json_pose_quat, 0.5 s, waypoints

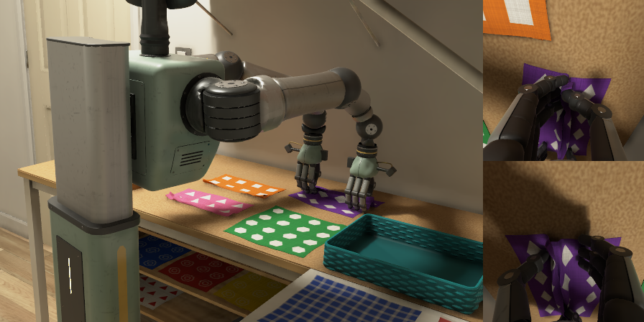R 694 -151 798, -1 -1 -100, -99 -16 1, 47, tips 0 -33 145, 23 32 146, 0 32 147, -23 31 147. L 669 35 801, 0 0 -100, 99 15 0, 0, tips 0 7 143, 23 -2 144, 0 -11 148, -23 -3 145. Base. Camera -648 -1022 1373, 66 69 -28, 73 -69 3
{"right": {"position": [0.694, -0.151, 0.798], "rotation": [0.004, 0.761, -0.649, 0.000], "gripper": 0.047, "thumb": [0.000, -0.033, 0.145], "index": [0.023, 0.032, 0.146], "middle": [0.000, 0.032, 0.147], "ring": [-0.023, 0.031, 0.147]}, "left": {"position": [0.669, 0.035, 0.801], "rotation": [0.001, -0.651, -0.759, 0.001], "gripper": 0.000, "thumb": [0.000, 0.007, 0.143], "index": [0.023, -0.002, 0.144], "middle": [0.000, -0.011, 0.148], "ring": [-0.023, -0.003, 0.145]}, "base": [0.000, 0.000, 0.000]}

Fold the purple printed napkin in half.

{"right": {"position": [0.697, -0.150, 0.797], "gripper": 0.092, "thumb": [0.000, -0.057, 0.144], "index": [0.023, 0.049, 0.146], "middle": [0.000, 0.056, 0.146], "ring": [-0.023, 0.053, 0.147]}, "left": {"position": [0.669, 0.035, 0.800], "rotation": [0.002, -0.651, -0.759, 0.001], "thumb": [0.000, -0.001, 0.139], "index": [0.023, -0.001, 0.144], "middle": [0.000, 0.000, 0.144], "ring": [-0.023, -0.002, 0.144]}}
